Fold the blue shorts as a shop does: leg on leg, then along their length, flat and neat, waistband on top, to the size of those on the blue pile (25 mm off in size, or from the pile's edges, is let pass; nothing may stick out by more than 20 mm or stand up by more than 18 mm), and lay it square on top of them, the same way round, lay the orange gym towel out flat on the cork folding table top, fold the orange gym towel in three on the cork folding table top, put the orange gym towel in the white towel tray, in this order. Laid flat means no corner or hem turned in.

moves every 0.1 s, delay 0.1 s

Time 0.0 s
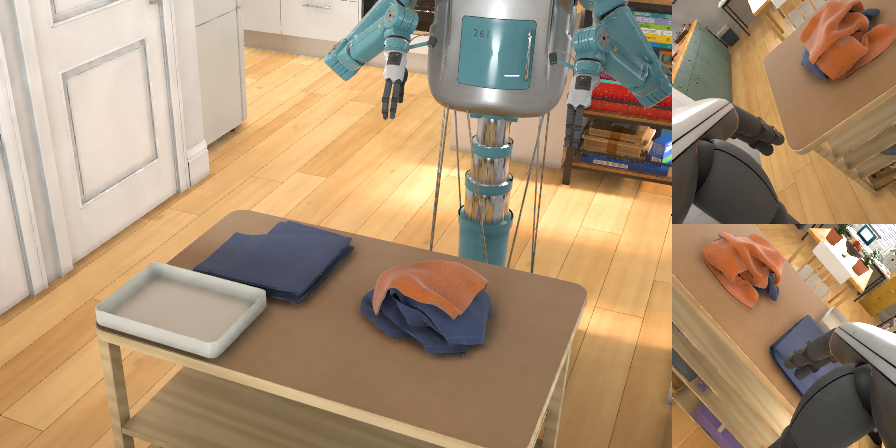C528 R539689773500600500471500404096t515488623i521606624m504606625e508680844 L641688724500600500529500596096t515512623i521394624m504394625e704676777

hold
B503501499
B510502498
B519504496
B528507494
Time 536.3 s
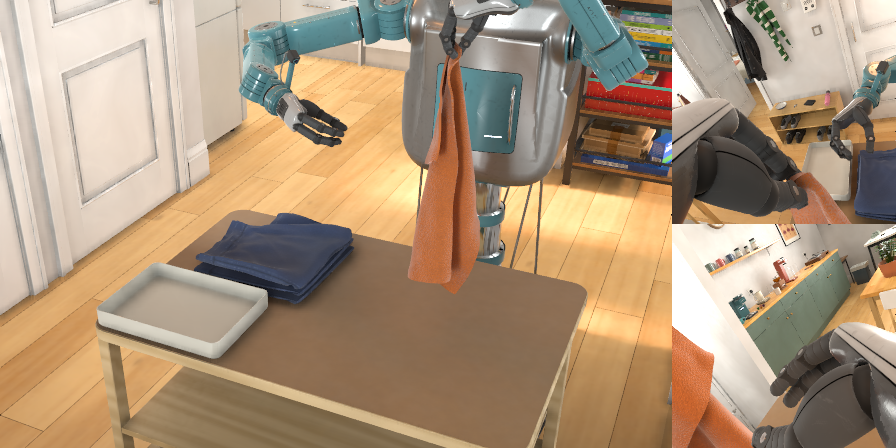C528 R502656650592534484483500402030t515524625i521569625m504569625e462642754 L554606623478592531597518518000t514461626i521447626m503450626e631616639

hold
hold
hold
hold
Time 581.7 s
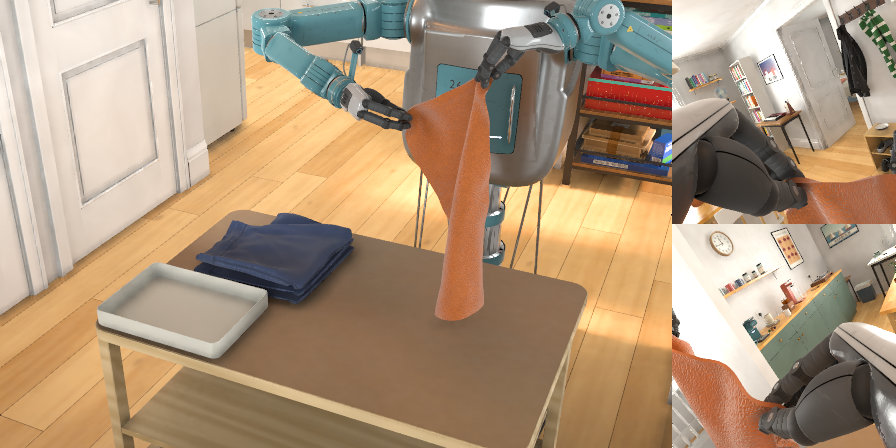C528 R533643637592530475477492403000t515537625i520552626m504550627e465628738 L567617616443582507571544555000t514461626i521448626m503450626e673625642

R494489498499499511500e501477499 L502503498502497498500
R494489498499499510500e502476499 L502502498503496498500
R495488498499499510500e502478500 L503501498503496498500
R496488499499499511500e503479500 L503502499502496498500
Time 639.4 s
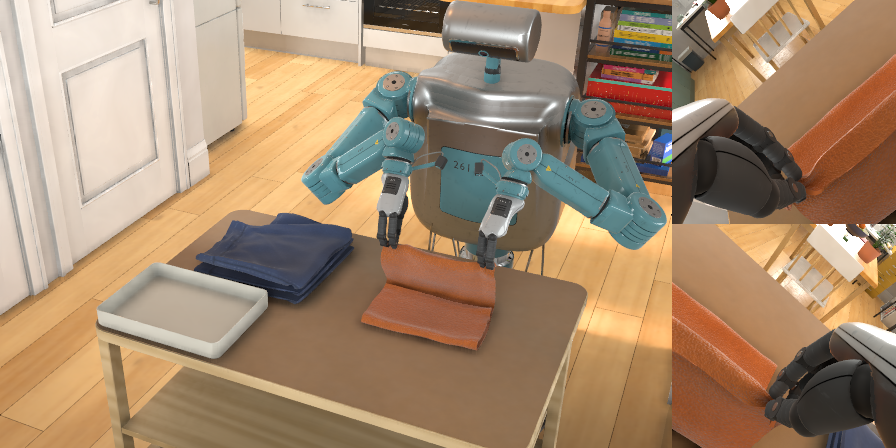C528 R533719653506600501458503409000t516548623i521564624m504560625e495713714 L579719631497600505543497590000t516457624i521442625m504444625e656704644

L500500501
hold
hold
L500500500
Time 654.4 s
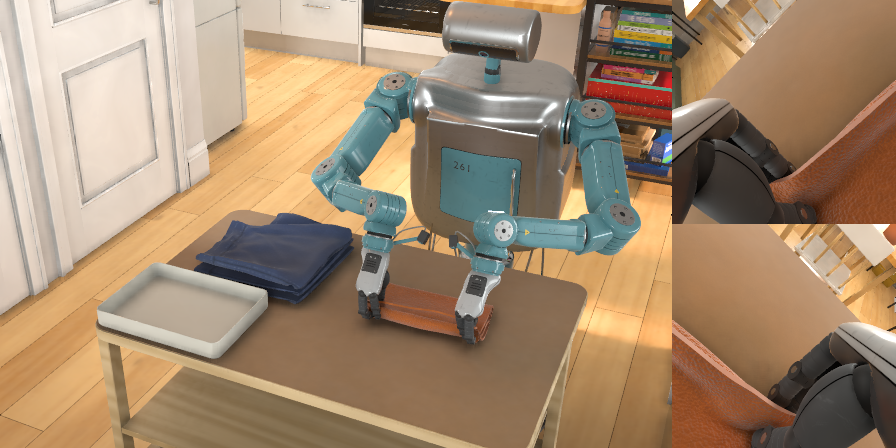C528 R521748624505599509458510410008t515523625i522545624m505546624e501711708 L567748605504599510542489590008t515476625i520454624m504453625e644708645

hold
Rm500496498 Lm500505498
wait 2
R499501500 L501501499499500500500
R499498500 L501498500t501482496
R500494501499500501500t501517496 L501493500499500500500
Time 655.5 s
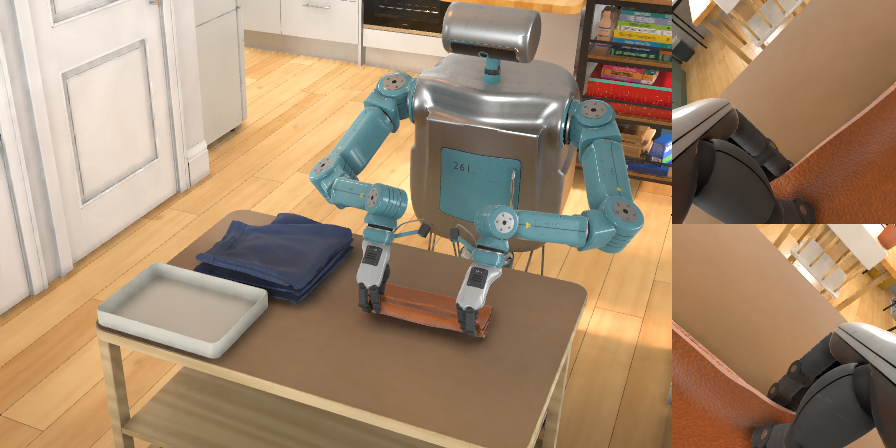C528 R521742625504600508457508410007t515524625i522546624m505546625e500709708 L567742605503600507542492590007t515475625i520454624m504453625e646705643

R501479503498500501500 L501479502
R501480503498500501500e495490500 L501479503499500501500
R500480504 L500479503498500501500
R500479504498500501500 L500480504498500501500
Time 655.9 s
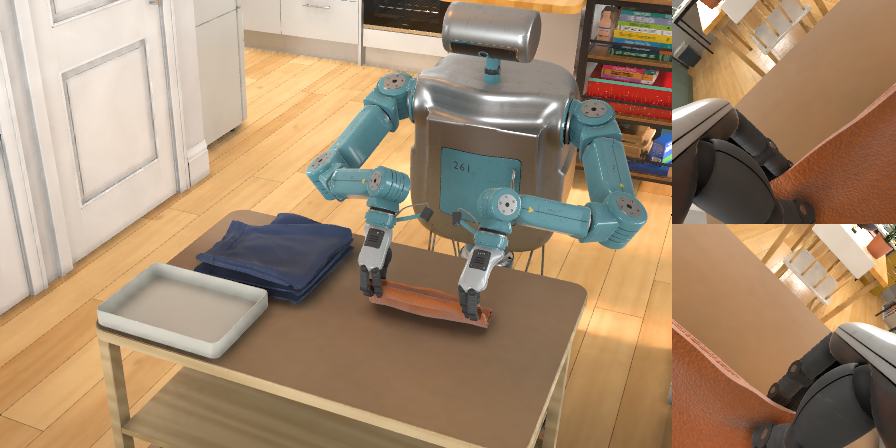C528 R522734626502600504457505410007t515524625i523546624m505546625e498706708 L567734606502600505542494591007t515475625i520454624m504453625e646702643

R500480504 L499480504498500500500
R500479504498500501500 L500480503498500500500
R499479504 L499479503498500501500
R499480504499500501500 L499479503
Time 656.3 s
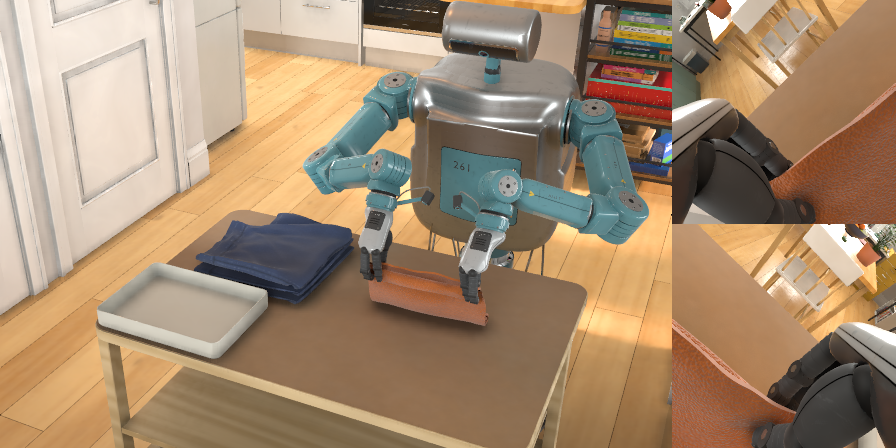C528 R522725627501600502457502410006t515525625i523546624m505546625e496703708 L567725608501600502542498591007t515475625i520453624m504453625e646699642

R498479503499500500500 L498479502499500501500
R498479502 L498480502
R497480502 L497480502
R496480503 L496480502
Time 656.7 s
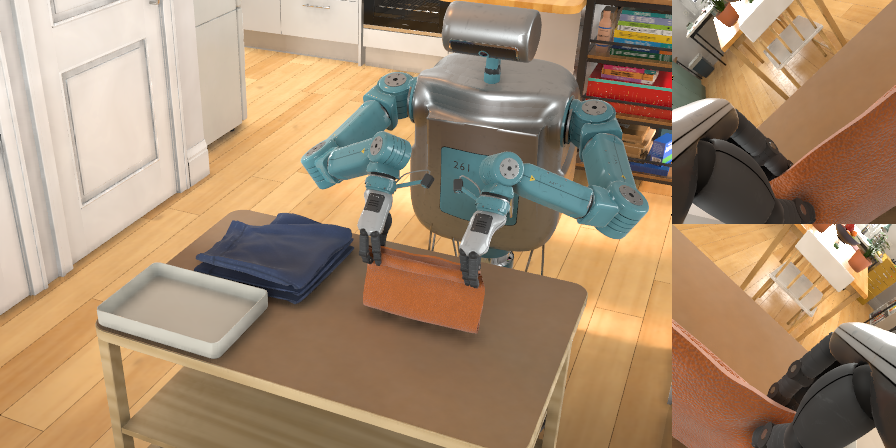C528 R521716629500600500457500410006t515525625i523546624m505547625e496699707 L567716609500600500542500591007t515475625i520453624m504453626e645695641

R495480503 L494480502
R494480503 L494480502
R494481503 L494480502e492485498
R494483503 L494483502
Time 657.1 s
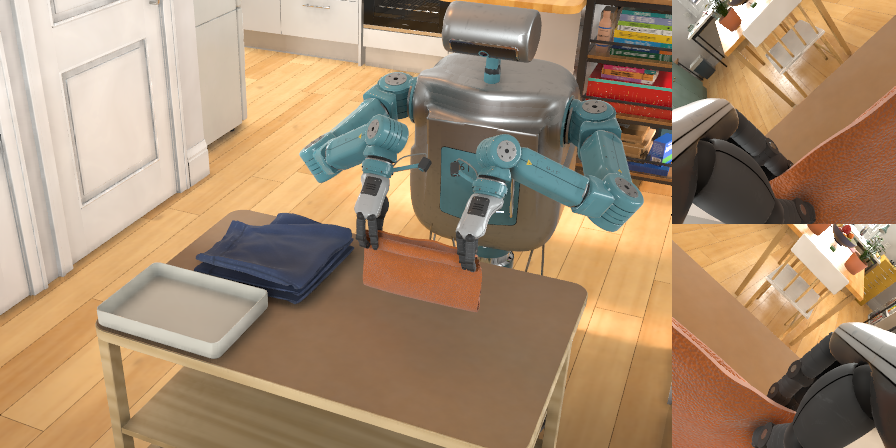C528 R519708630500600500457500410006t515525625i523546624m505547625e495695706 L564708610500600500542500591007t515475625i520453624m504453626e641691640

R495486502 L495486502
R496489501e497491501 L496490502
R497492501 L497493501
L499496500
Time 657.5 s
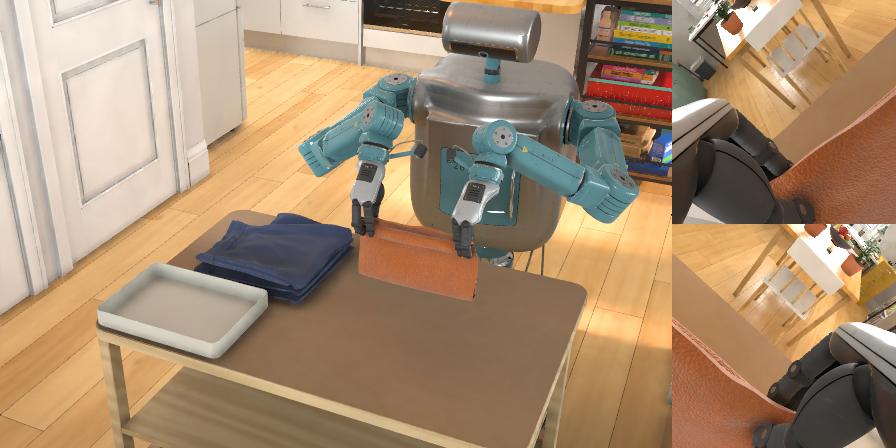C528 R517701631500600500457500410006t515525625i523546624m505547625e494690706 L562701611500600500542500591007t515475625i520453624m504453626e637686640

hold
L500500500
hold
hold
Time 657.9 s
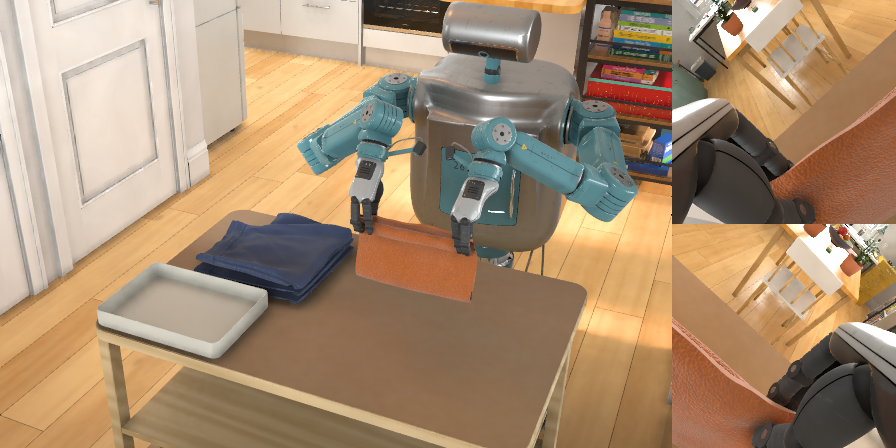C528 R516701631500600500457500410006t515525625i523546624m505547625e494690706 L562701611500600500542500591007t515475625i520453624m504453626e637685640

hold
hold
hold
hold
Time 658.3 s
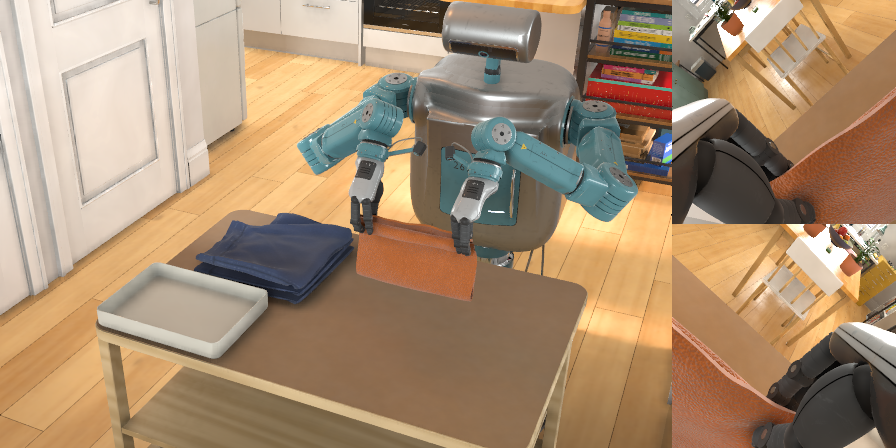C528 R516701631500600500457500410006t515525625i523546624m505547625e494690706 L562701611500600500542500591007t515475625i520453624m504453626e637685640

hold
hold
hold
hold
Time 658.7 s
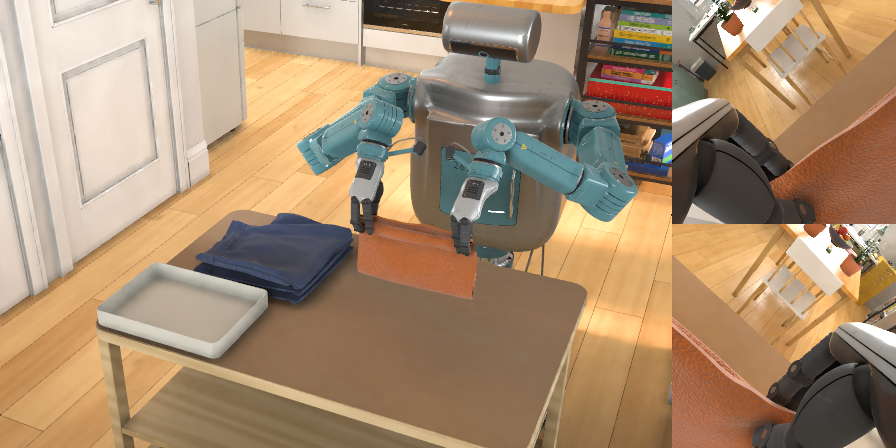C528 R516701631500600500457500410006t515525625i523546624m505547625e494690706 L562701611500600500542500591007t515475625i520453624m504453626e637685640

hold
hold
hold
hold
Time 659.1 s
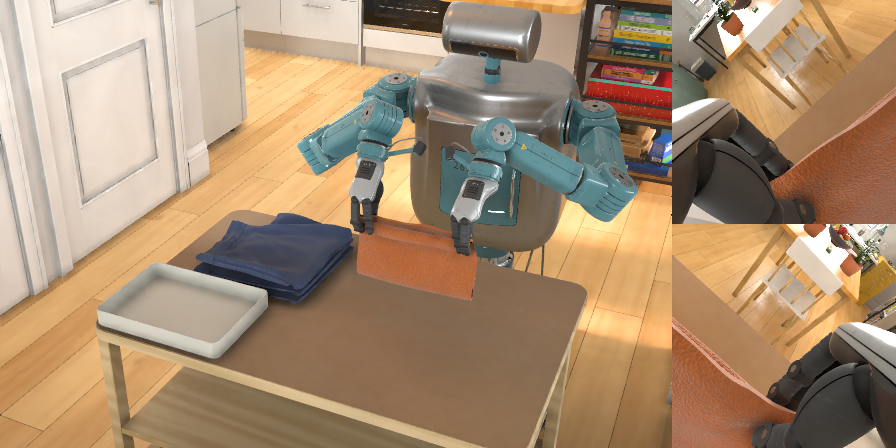C528 R516701631500600500457500410006t515525625i523546624m505547625e494690706 L562701611500600500542500591007t515475625i520453624m504453626e637685640

hold
hold
hold
hold
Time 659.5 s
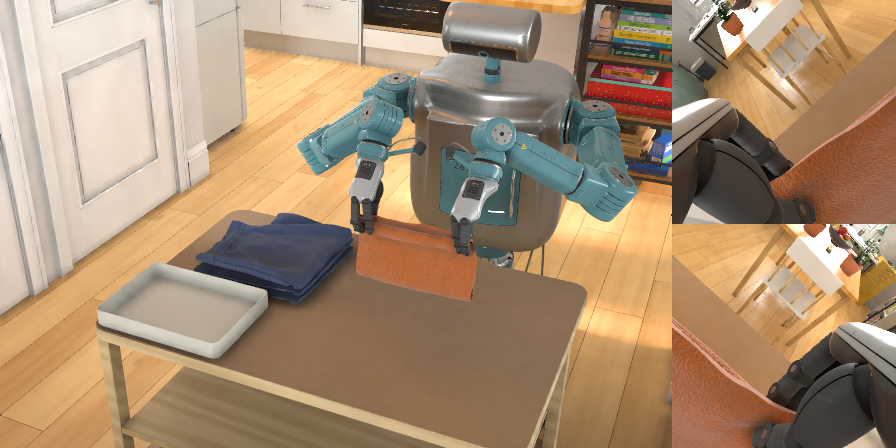C528 R516701631500600500457500410006t515525625i523546624m505547625e494690706 L562701611500600500542500591007t515475625i520453624m504453626e637685640

hold
hold
B500498500
B502491500
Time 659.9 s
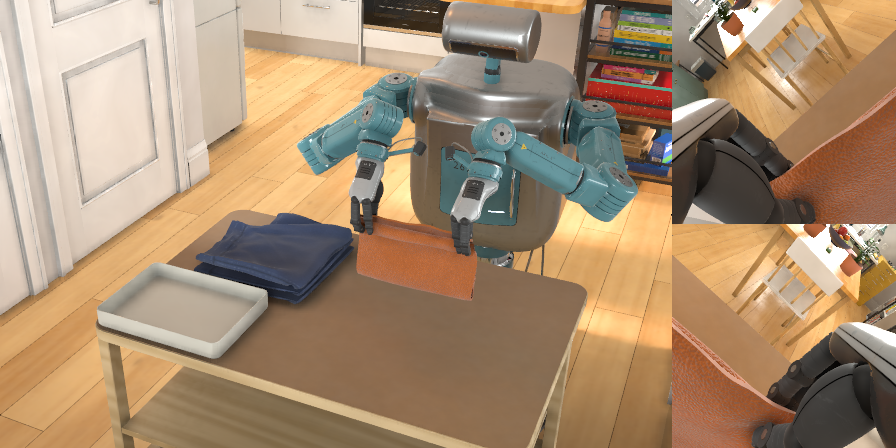C528 R516701631500600500457500410006t515525625i523546624m505547625e494690706 L562701611500600500542500591007t515475625i520453624m504453626e637685640

B503482500
L498500500 B505473500
B506464500
B508457500
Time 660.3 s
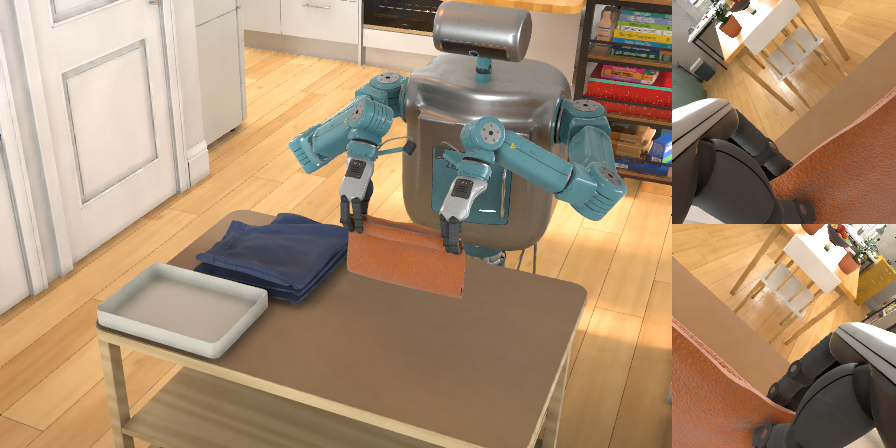C528 R508700633500600500457500410006t515525625i523546624m505547625e482690709 L553701613500600500542500591007t515475625i520453624m504453626e626685643

B509451499
B510445499
R499500500 B511440500
B511437500
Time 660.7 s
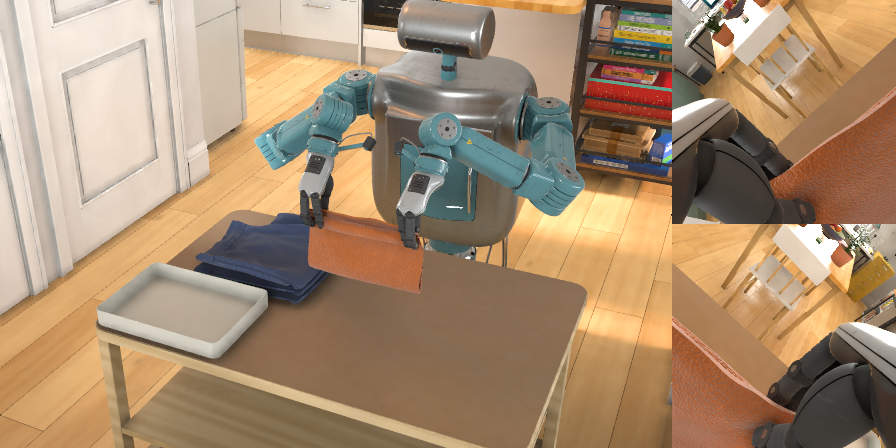C528 R485701639500600500457500410006t515525625i523546624m505547625e459690715 L530701619500600500542500591007t515475625i520453624m504453626e602685649

B511435500
B512433499
B512433499
B512435500
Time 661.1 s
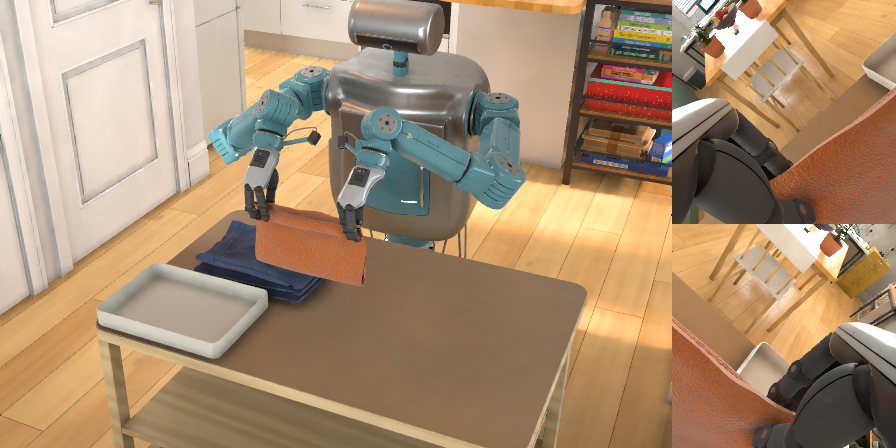C528 R460700646500600500457500410006t515525625i523546624m505547625e437690721 L505700625500600500542500591007t515475625i520453624m504453626e580685655

B511438500
B511441500
B510446499
B509451499
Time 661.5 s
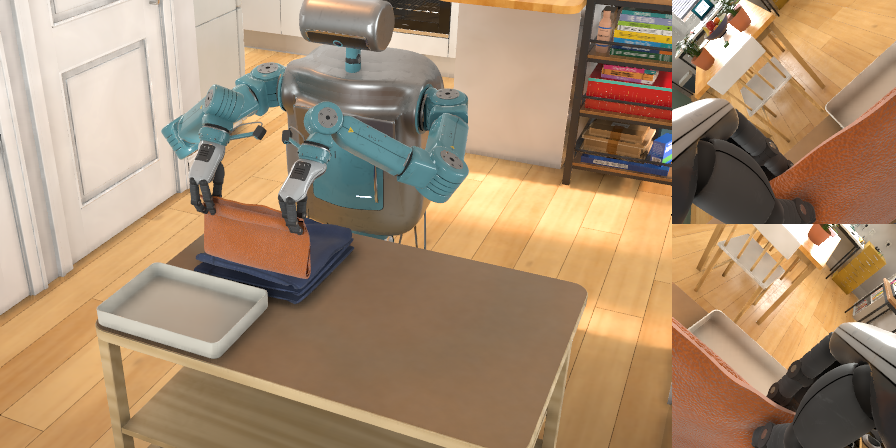C528 R429700654500600500457500410006t515525625i523546624m505547625e403690730 L474700633500600500542500591007t515475625i520453624m504453626e547685663

B507458500
B506466500
B505474500
B503482500
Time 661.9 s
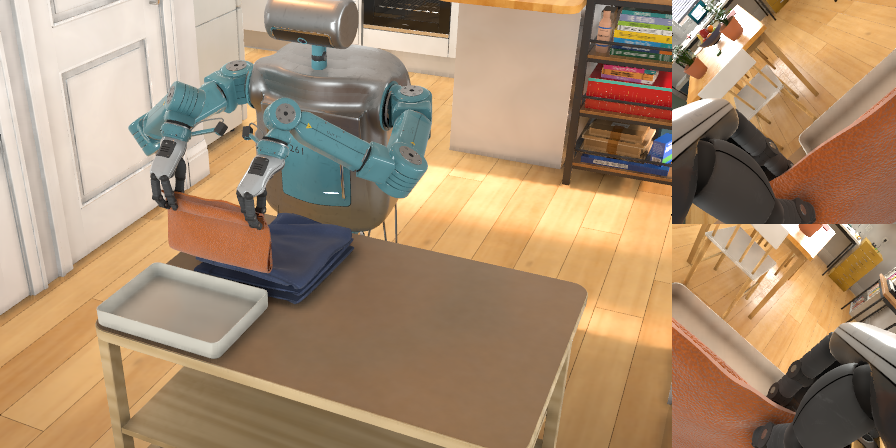C528 R411701659501600500457500410006t515525625i523546624m505547625e388690734 L457700638500600500542500591007t515475625i520453624m504453626e531685668

B501491500
hold
hold
hold
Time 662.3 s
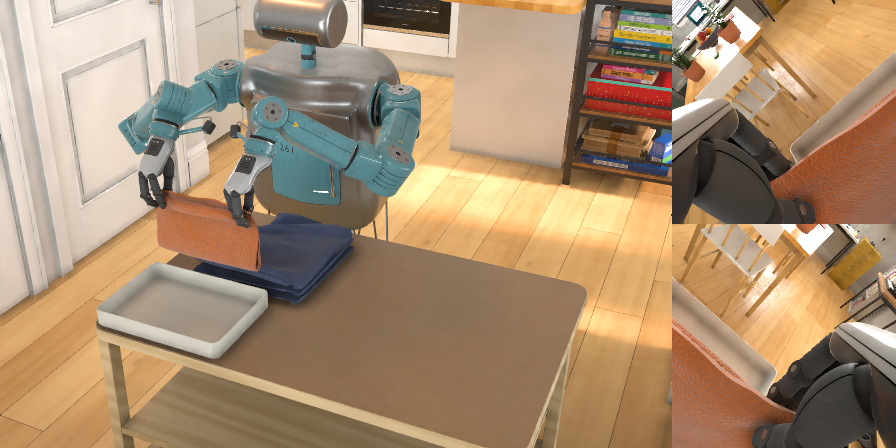C528 R408700660501600500457500410006t515525625i523546624m505547625e386690735 L453700639500600500542500591007t515475625i520453624m504453626e529685668

hold
hold
hold
hold
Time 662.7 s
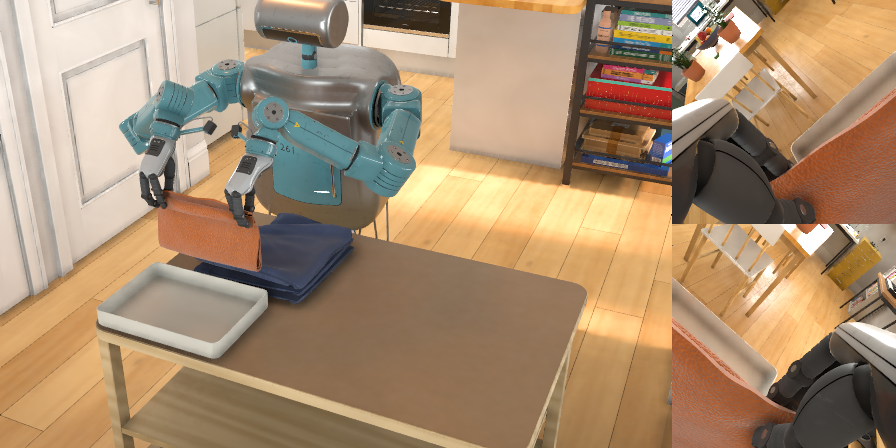C528 R408701659500600500457500410006t515525625i523546624m505547625e386690735 L454701639500600500543500591007t515475625i520453624m504453626e529685668

hold
hold
hold
hold
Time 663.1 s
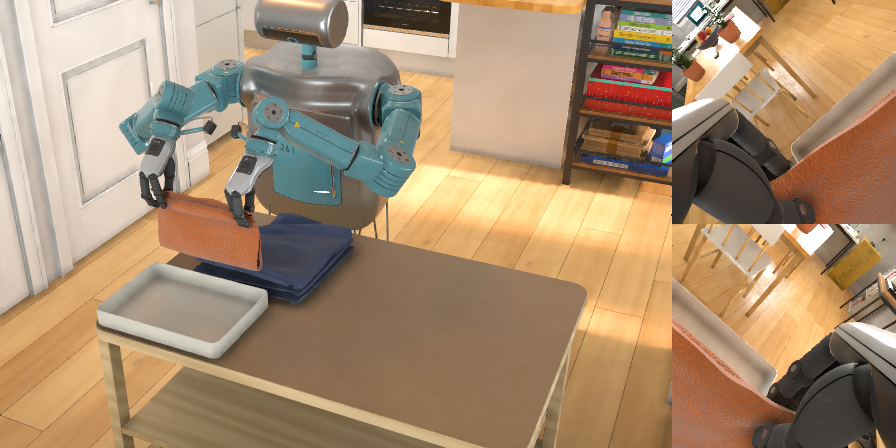C528 R408701659500600500457500410006t515525625i523546624m505547625e386690735 L454701639500600500542500591007t515475625i520453624m504453626e529685668

hold
hold
R499501498 L499501498
R499503496 L499502496
R498504494 L498504495
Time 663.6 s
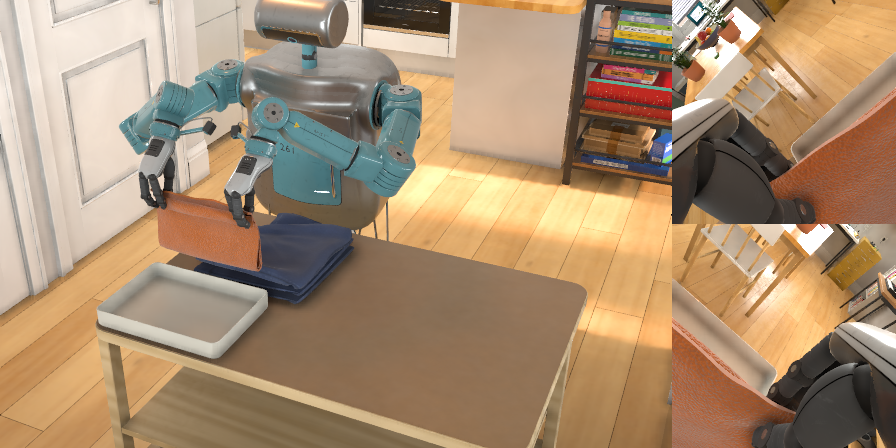C528 R408701659500600500457500410006t515525625i523546624m505547625e386690734 L453701638500600500542500591007t515475625i520453624m504453626e529685668

R497506493 L497506493
R496508491 L497508491
R496510490 L497510490
R497511490500499500500 L496512491
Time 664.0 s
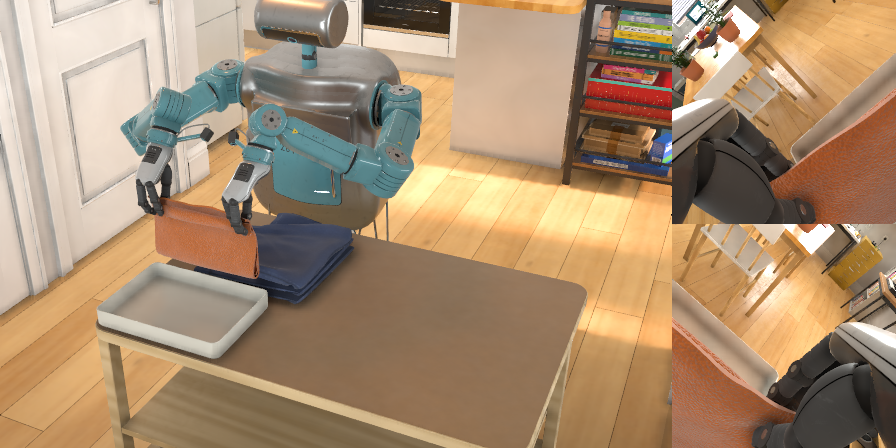C528 R407704655500600500457501410006t515525625i523546624m505547625e387691734 L452704635500600500542500591007t515475625i520453624m504453626e528686668

R497513492 L497513492
R497514494 L498514494
R498515496 L499515496
R499515497 L499515497
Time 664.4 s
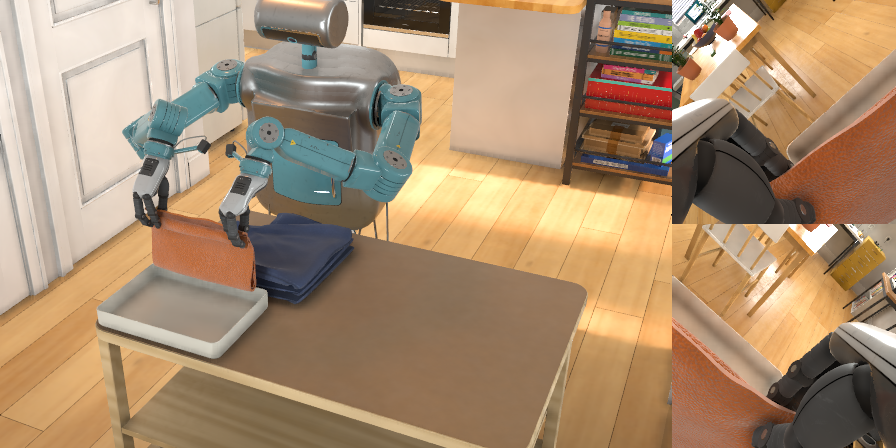C528 R405709652500600501458501409006t515525625i523546624m505547625e388693734 L451709632500600500543500590007t515475625i520453624m504453626e528689669

R499515498 L499516497
R499516498 L499516497
R499515497 L499515497
R498515495 L498514496
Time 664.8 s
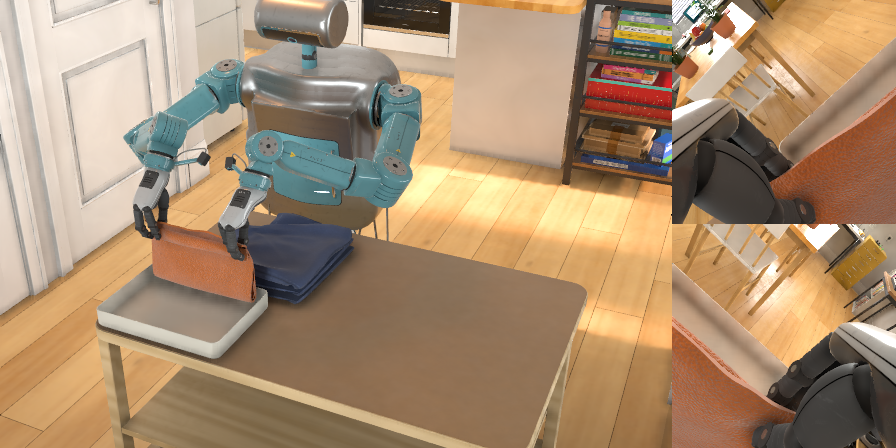C528 R405716651500600501458501409006t515525625i523546624m505547625e388696735 L450716631500600500543500591007t515475625i520453624m504453626e528692669

R497513493 L497513493
R495511491 L496512491
R495510490 L495510489
R494509489 L494509489
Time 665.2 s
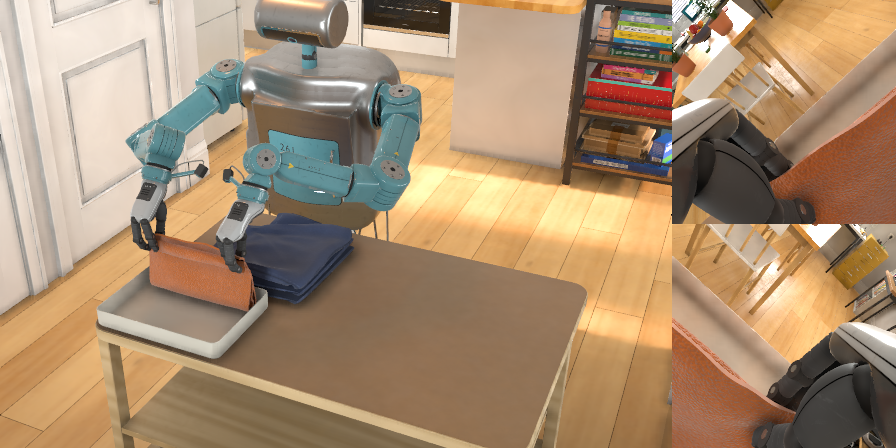C528 R403721648500600501458501409006t515525625i523546624m505547625e389698734 L449721628500600500542500591007t515475625i520453624m504453626e527695670

R494509488 L494509489
R495509488 L495509488
R495510489499500501500 L495510489
R495510490 L495510489
